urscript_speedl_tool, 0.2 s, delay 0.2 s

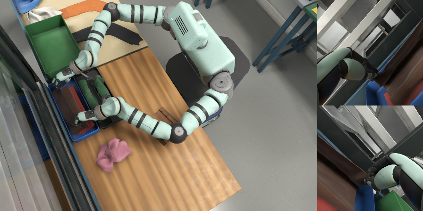R -389 1065 555, -43 87 -24, -76 -49 -42, 0, tips 13 39 102, 17 46 105, 4 45 103. L -274 1060 372, -48 86 -16, 81 51 29, 0, tips 13 -39 105, 18 -43 106, 3 -35 103. Base. Camera 1938, 8 91 40, 100 -8 0

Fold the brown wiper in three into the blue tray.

speedl(in_tool([0.001, -0.043, 0.005, 0.08, 0.00, 0.00]), a=5) # right
rq_move(255) # right
set_thumb([0.000, 0.000, 0.000]) # right
set_index([0.000, 0.000, 0.000]) # right
set_middle([0.000, 0.000, 0.000]) # right
speedl(in_tool([0.007, 0.043, 0.010, -0.06, 0.01, -0.01]), a=5) # left
rq_move(254) # left
set_thumb([0.000, 0.000, 0.000]) # left
set_index([0.000, 0.000, 0.000]) # left
set_middle([0.000, 0.000, 0.000]) # left
set_base([0.000, 0.000, 0.00])
